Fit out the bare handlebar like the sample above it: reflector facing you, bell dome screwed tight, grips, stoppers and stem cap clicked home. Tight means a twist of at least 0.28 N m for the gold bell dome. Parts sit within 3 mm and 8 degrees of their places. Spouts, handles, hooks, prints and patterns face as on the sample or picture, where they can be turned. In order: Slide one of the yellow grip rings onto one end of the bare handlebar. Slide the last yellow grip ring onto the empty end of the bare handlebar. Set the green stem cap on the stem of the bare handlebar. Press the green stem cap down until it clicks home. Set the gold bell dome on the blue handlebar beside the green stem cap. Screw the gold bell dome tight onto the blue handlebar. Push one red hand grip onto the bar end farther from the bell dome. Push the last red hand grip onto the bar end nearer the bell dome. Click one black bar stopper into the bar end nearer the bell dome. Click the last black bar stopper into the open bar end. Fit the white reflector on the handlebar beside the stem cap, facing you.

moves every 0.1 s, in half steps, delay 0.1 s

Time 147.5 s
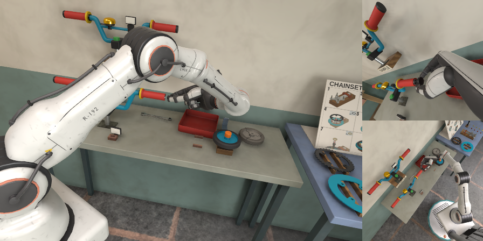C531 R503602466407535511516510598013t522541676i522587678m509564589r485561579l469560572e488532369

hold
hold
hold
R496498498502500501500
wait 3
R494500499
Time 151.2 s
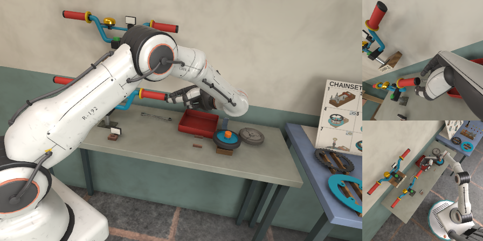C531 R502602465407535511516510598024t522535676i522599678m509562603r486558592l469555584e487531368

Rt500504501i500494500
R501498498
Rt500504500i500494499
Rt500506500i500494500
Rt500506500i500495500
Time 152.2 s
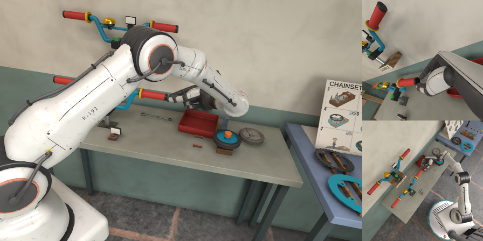C531 R502602465407535511516509598003t521548677i522583678m509562605r486558593l470555584e487532368

Rt500506500i501494500
Rt501506500i501494500
Rt500506500i500494500
Rt500506500i500495500
R498498499t500507498i501492498m500500499
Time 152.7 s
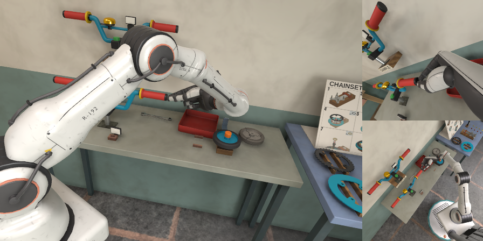C531 R502602465407535511516509598000t522556677i523577679m509562605r486558593l470555584e487532368

R496498498t501512496i502488496m500500496r500500497l501501497
R496498500t500505498i501495498m500499495r500500496l501501496
R496498500m500500495r500500496
R494498499m500500496r500501496l500500497
Rl500500498
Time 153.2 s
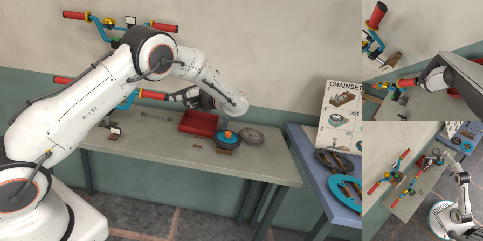C531 R502602465407535512516509598000t521558677i523575678m509562600r486558589l470556581e487531368

R492498498m500500498l500501498
R491498500i501496499r500500499
R486498502m500500499r500500499
R477500502t500504498
R467500503t501513496i502488496
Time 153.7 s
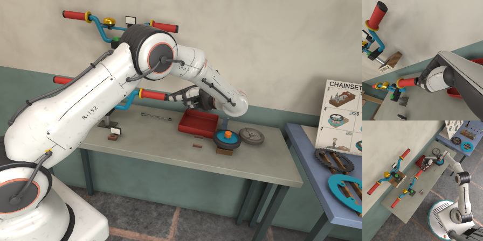C531 R502602465407535512516509598000t521558677i523575679m509562597r486558587l469557578e487531368

R460502504t502522492i504478492m500500498r500501498l501500498
R457502505t503526490i505474489m500500496r500501496l501501497
R457502505m500500496
Rt503519493i504480492m500501496r500501496l500501497
Rt503522492i504477491
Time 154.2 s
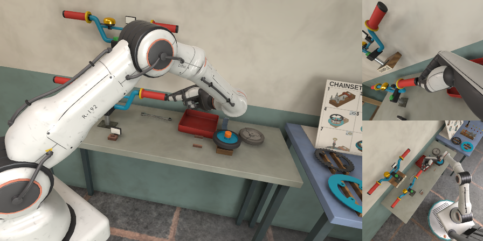C531 R502602465408535514518509598000t521559676i523574678m509562593r486559583l470558575e486529367

Rt503524491i504476490m500501498r499501498
R463502506t503521493i504479492
R476500503t502515495i502485494
R481490502t500511496i498488495m500500501r500500501l500500501
R490496502t500499498i498501498m500499506r500500504l501498505
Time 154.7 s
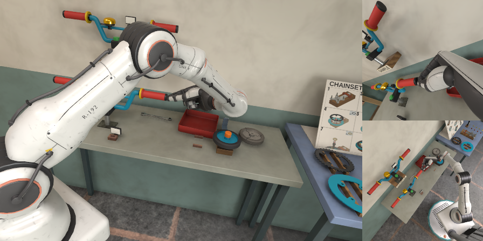C531 R502602465407535513518509598000t521559677i524574678m509563591r485560581l469559574e486529368

R493502501t501484500i498516500r500498505
R493500501t501480500i497523501m500499511r500498510l501498508
R496500500t501482501i498524501
R496500500i498520500m500500507r500499507l501499505
R496500498i500504499r500500503
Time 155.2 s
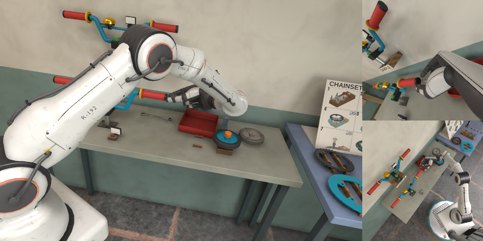C531 R501602466407535511516510598019t521539677i521596678m509562603r486558592l469556583e487531368

R496498498i500498500
R496498500
R493498501
R487498500i500498500
R480498499
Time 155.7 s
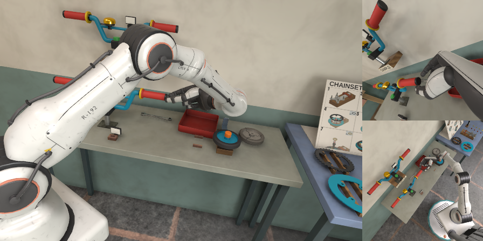C531 R500602466407534512516510598021t522537677i522597678m509562605r486557594l470555584e486530368

R481498502t500505500i500495500
R488498501
R496498500t500505500i500495500
Rt500504500i500495500
Rt500501500i500498500
Rt500507498i501493498m500500499r500500498l500500499
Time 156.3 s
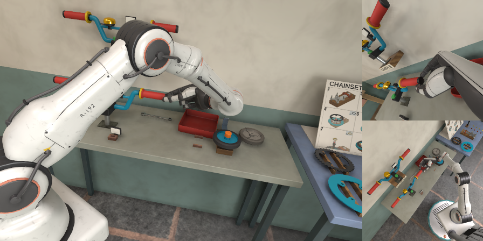C531 R498602466407535511516509598014t522542677i522592679m509562605r486557594l470555584e485529369

Rt501513496i502487496m500499495r500500496l501500496
Rt501517495i502483495r500500496
Rm500500495r500500496l501501496
Rt501517495i502483495m500500495r500500496l501501496
Rr500501496
Rm500500496r500501496l500501497
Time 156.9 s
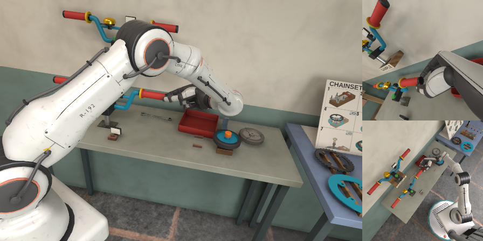C531 R497602466407535512516509598011t522544676i522590678m509562598r486557587l470556578e485529369

Rm500500496r500501496l500501497
hold
Rm500500496r500501496l500501497
R504498497
Rm500501497r499501497l500501498
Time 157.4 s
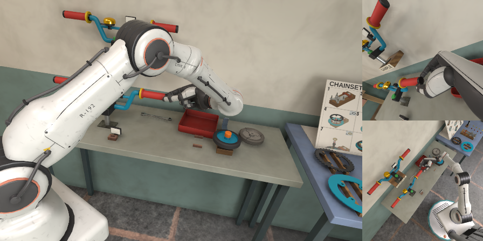C531 R498602466407535512516509598011t522544676i521590678m510562592r486558582l470558574e485529369

hold
Rm499502498r499502499l500501499
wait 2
R494498499
R487498500t501513497i502487497r500501499
Rt501504499i501496499r500500499
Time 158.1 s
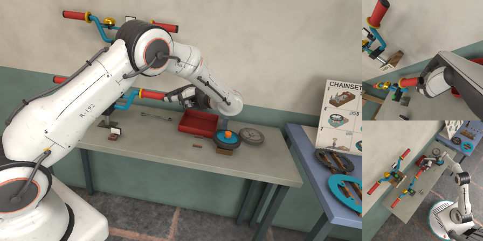C531 R497602466407535512516509598012t521544676i521590678m509564589r485560580l469559572e485529368

R494500499t501499500i500501500r500499500
R496500498t501498500i500501500
R499500497t501498500i500502500
Rt500498500i500502500r500501500
R498498499t500497500i500503500
hold
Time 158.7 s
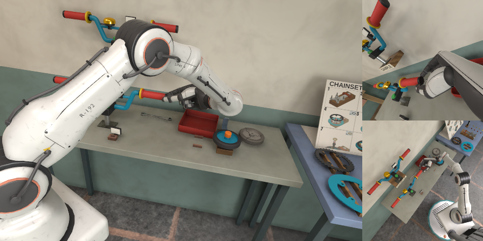C531 R497602466407535511516509598017t522541676i522594678m509564589r486560580l469559572e485529369

Rt500498500i500501500m500497505r500498505l501498505
R501498498t500498500m500499505l500498504
R511496496m500497509r500496506l501497508
R523494494m500500511r500499507l500499505
R529492492l501500505
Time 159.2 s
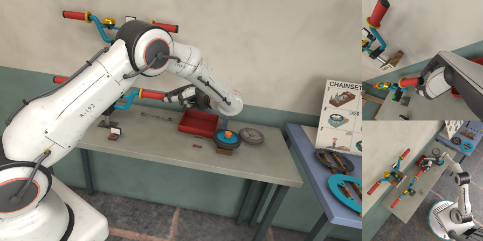C531 R498602466407535511516510598020t521538676i522596678m509562594r486558585l469557577e485529369

R526494493501502498500m500501506r500501505l501500502
R514494494m500500503r500500503l501500502
R504496497m500500502r500500503l500500502
R498498499l500500502
Rl500499502
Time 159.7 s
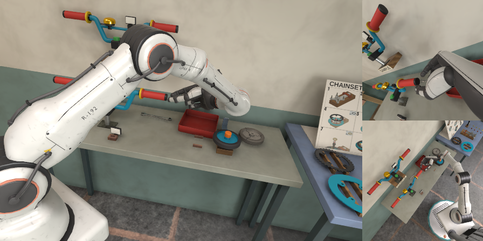C531 R503601465407535512517509598020t521538676i522596678m509561604r486557593l470556583e487531368

Ri499500500
Rt500494502i500508502m499500507
Rt499478503i502522503m498503528
Rt500461501i506539501m497531559l501500500
Rt500457498i509537499m498577564
Rt501467496i506526497m501574543
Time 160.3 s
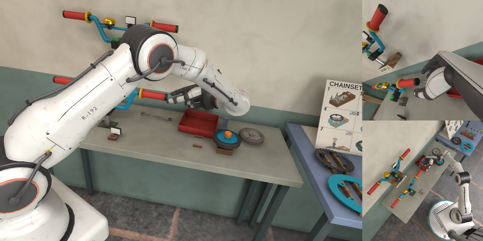C531 R503601465407535512517509598053t521517679i524618681m507565636r486557594l469555585e487531368

Ri507515497m503555514
Ri504508498m503524500
hold
R498496495501500498500t500502501i501498500m500498499
R498490477500504496500t500508502i500491501m500489500
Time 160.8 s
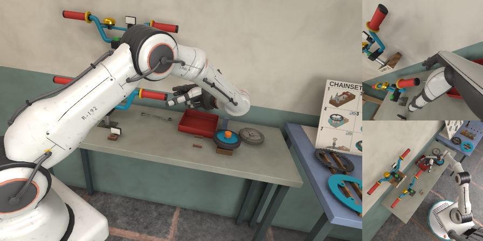C531 R503601465407535512517509598136t522485675i534648677m509648678r486557594l470555585e487531368

R497482458499508493500t500511501i500486501m500488500
R494478445501510489500t500513501i500488500m500488500
R490478445502508487500i500489500m500488500
R489482452501506489500i500490500m500488500
R485486459498506490500i500489500m500488500
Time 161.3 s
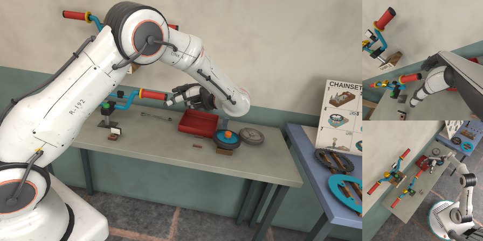C531 R503597455411542520524506597111t522499678i534631678m509631678r486557594l470555585e481519359

R482490460498504490500t499501498i500489500m500488500
R479490462500504491500t499507499i500489500m500488500
R478494464498504490500t500509500i500489500m500488500
R474498467498504490500t500510500i500488500m500488500
R471502469498502490500t500511500i500488500m500488500
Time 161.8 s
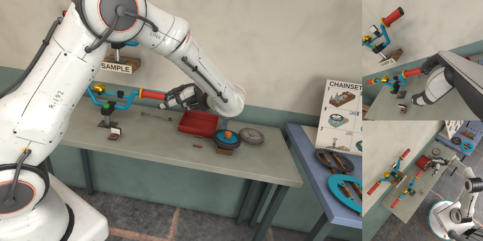C531 R498595445417550525531504595085t521507677i534614678m509612678r486557594l470555585e471508350

R465506471499502488500t500510500i500487500m500488500
R463512477497502487500t500510500i500487500m500487500
R463516481496502489500t500511500i500487500m500489500
R462518487496500491500t500512500i500494500m500494500
R458522490496498489500t500513500i500496500m500497500
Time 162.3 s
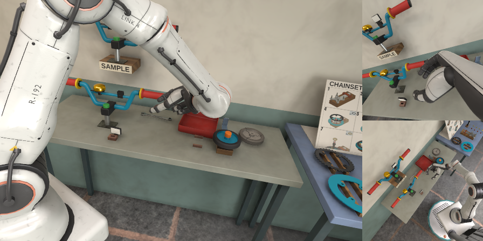C531 R489599437424559526535503594047t521524677i534592679m509591678r486557594l470555585e460501343

R455526495496498489500t500513500
R449530499495498488500t500513500
R443532502496496487500t500503499i500498499m500498499
R436536503497496485500t501507498i500495498m500496498r500500497l500500497
R431538508496494482500t500501500i500499500m500499500r499500500l501500500
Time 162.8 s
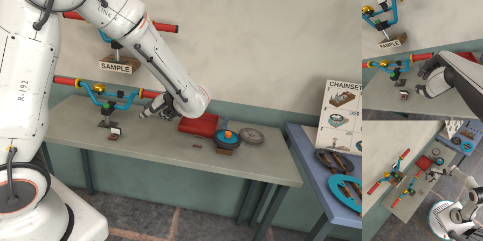C531 R477607437430567523533503594028t521540677i534590678m509590678r486557594l470555585e454499342

R431538512496492482500t500508499i500498500m500498500r500500499l500500499
R427540515497490480500t501511498i499497499m500497499r500501497l500501497
R427538515497490480500t500501500i500502500m500502500r500500501l500500501
R433532513498492481500
R447524511499494484500
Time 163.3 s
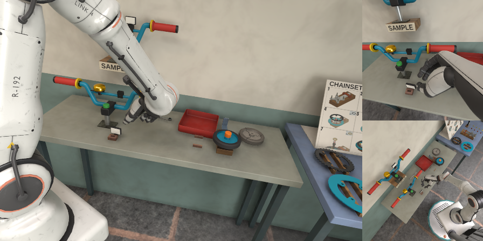C531 R459619440441579515526501597015t522549675i533585677m509586677r486558591l470556582e445497342

R473512504
hold
R501498498
hold
R498500499
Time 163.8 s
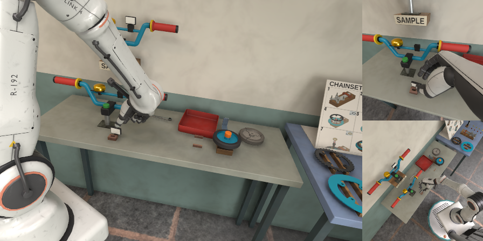C531 R452623441446583513523500597024t522544676i534589678m509590678r486557594l470555585e443496342

R496512500
R492526503502498501500
R490532502
R490534502t500501500i500498500m500498500
R490534502t500504500i500496500m500496500
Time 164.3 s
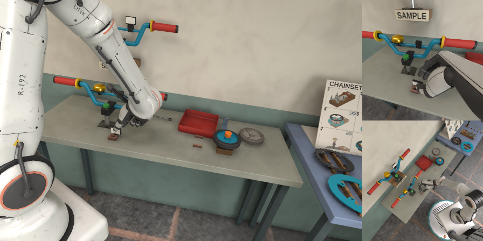C531 R450628442446583513522500598024t522544676i534589678m509590678r486557594l470555585e445498346

R491530500i500496500m500496500
R494518499i500496500m500496500
R498504499t500503500i500496500m500496500
Rt500503500i500496500m500496500
Ri500495500m500495500
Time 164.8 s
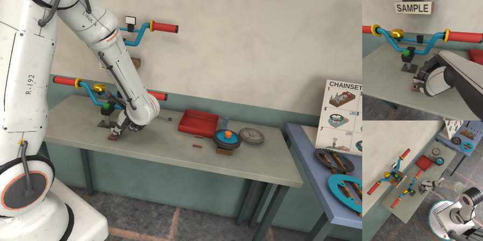C531 R448634442446583513522500598012t522549676i534583678m509583678r486557594l470555585e447499351

Rt499503500i500495500m500495500
Rt499503500i500495500m500495500
Rt500499500i500497500m500501500
Rt501506498i499498499m500498499r500500499l500500499
Rt501514496i498495498m499495497r500500496l501500496
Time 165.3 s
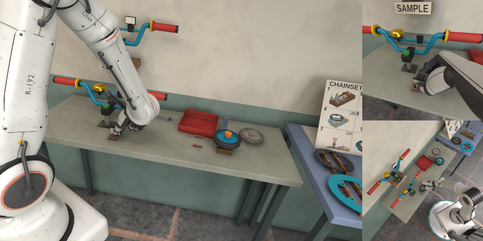C531 R448634442446583513522500597009t521549677i534578678m509580678r486557594l470555585e447499351

Rt502519494i498493497m499491496
R501500498r500500496l501501496
Ri499491497m500490496r500500496l501501496
Rr500500496
Rr500501496l501501497
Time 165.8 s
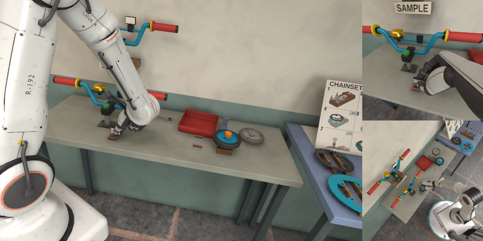C531 R448634442446583513522500597005t522552676i534578678m509579678r486557588l470556579e448499351

Rm499491496r500501496l500501497
hold
R501486498r500501496l500501497
R501464498
R500438504501498498500
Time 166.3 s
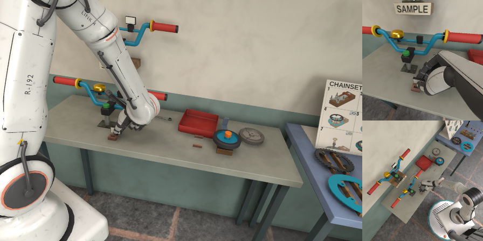C531 R448632442446583513522500597005t522552676i534578678m509579678r486558582l470558574e447499350

R500420518504492497500r499502498l500501498
R501410534505490494500
R502404544507492495500
R502404550508494497500r500502499
R501406556507494499500
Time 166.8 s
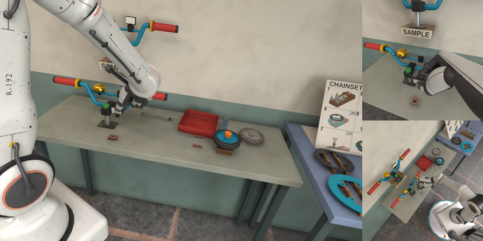C531 R449609450448584514517494598005t522552676i534578678m509579678r486560580l469559572e440495340

R500422558
R499436555
R496448556500500504500
R495460554499500506500
R494474546497500505500
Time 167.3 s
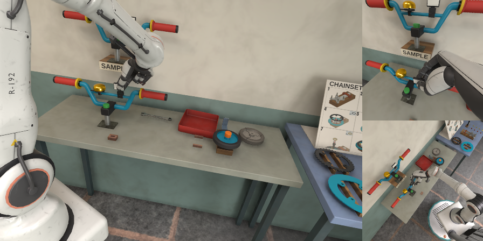C531 R448591466447584513514494599005t522552676i534578678m509579678r486561579l469559572e439496342

R495488536494500504500
R498502521495500502500
R499514511495500502500
R501516503
hold
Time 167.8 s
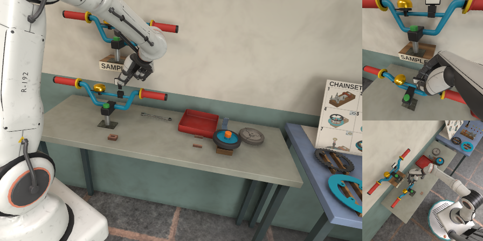C531 R447591474445583507514500599005t522552676i534578678m509579678r486561579l469559572e442498350

hold
hold
R499498497
R499498497502502501500
R499498497503504499500
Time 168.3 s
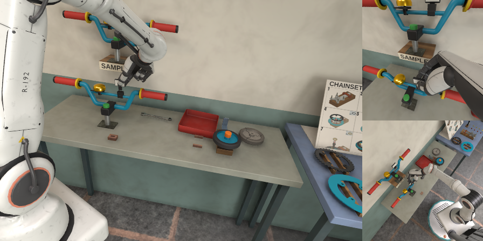C531 R447592474445583508514500599005t522552676i534578678m509579678r486561579l469559572e442498350

R499500497503506499500
R499502497501508498500
R499502497500508500500
R499502497502504501500
R499504497
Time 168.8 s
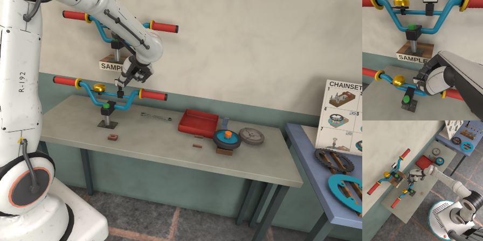C531 R447593474446583512520498598005t522552676i534578678m509579678r486561579l469559572e441497348

R501504498
R501506498
R501510498
R500512496
R500510496
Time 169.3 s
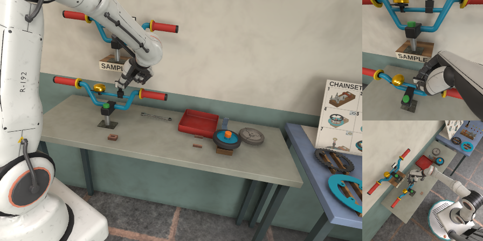C531 R447595474445583513520498598005t522552676i534578678m509578678r486561579l469559572e441498349

hold
hold
hold
R498514499t502526490i496486494m499487493r499500500l500500501
R496522498t503534486i496482492m498483491
R496528498t503535485
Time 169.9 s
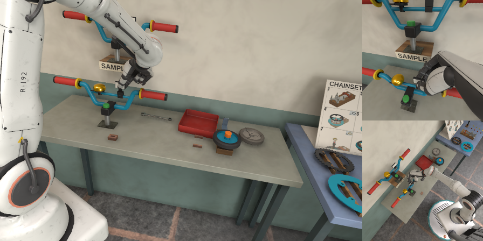C531 R447596474445583513520497598004t522553676i533578678m509578677r486561580l469559572e442498350

R496530496i496481492m499482491l501500500
R495534497
R495534497
R495532497
hold
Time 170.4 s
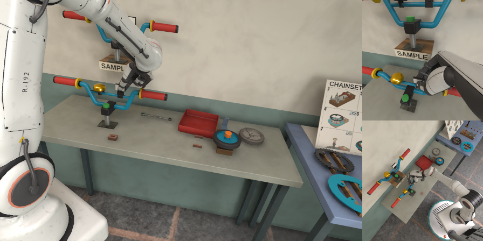C531 R447598474445582514520497598003t523553676i534578678m511578677r485561580l469559572e442498351

hold
R496514498t501518494i498491497m498491496
R498502499t499500500i500499500m500499500l500500501
R498500499t500499500i500501500m500501500l500500501
Rt500499500i500502500m501501500l501500500
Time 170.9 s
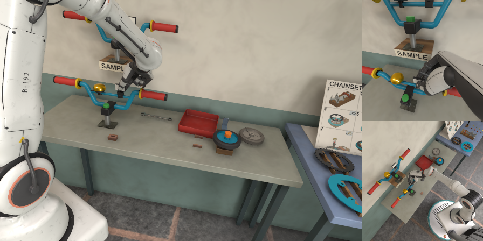C531 R447598474445583513520498598006t523551676i534579678m510579678r485561580l468559573e442498351

R499500497t500499499m500502499l501500500
Rt500498500i500503500m500503500
Rt500495500i500506500m499507500r501497504l501498503
Rt499494501r501496505l500498504
Rt499497501i499504500r500497510l501497508
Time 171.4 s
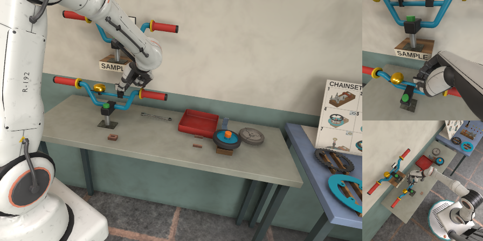C531 R447598474445583513520498598016t523547676i534584678m510584677r486559582l469558574e442498351

Rt499500500m499501500r500499507
Rt499502500r500499505l501500505
Rr500500503l501500502
R504488497r500500503l501500503
R509470496
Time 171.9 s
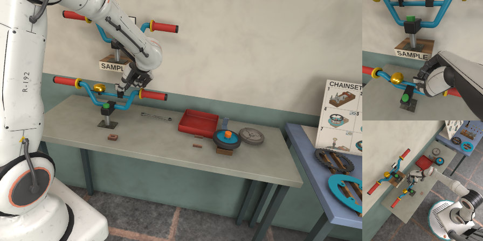C531 R447598474445583513520498598019t522546677i533586678m509587678r486557591l470556582e442498351

R513452491r500500502
R514438485l500500501
R509440469t500494500i500506500m500506500
R498448450t500488500i500511500m500511500
R491458437t500485500i500514500m500514500
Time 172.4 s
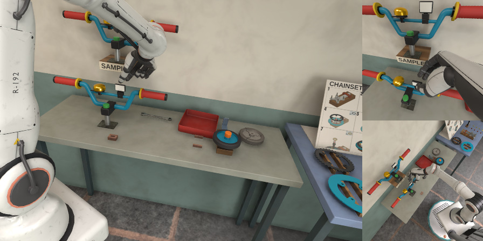C531 R450585469446583513520497598024t521544677i533589678m509590677r486557594l470556584e440496344

R489458434
R490462441
R491468451
R495480466
R497492483
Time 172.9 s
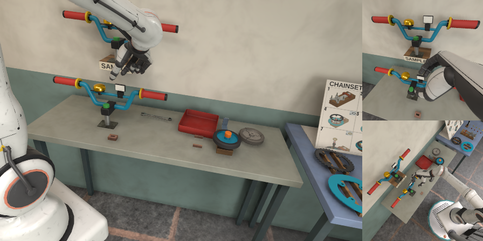C531 R447575454446583514521497598049t521531677i533601678m509602678r486557594l470556584e431493327

hold
hold
hold
hold
hold
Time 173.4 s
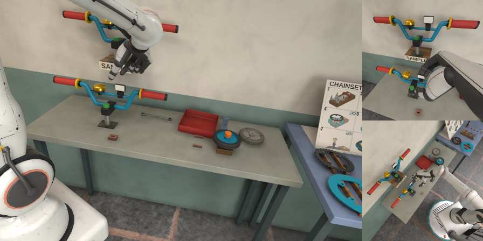C531 R447575454446583513520498598049t521531677i533601678m509602678r486557594l470556584e431493327

hold
hold
hold
hold
hold
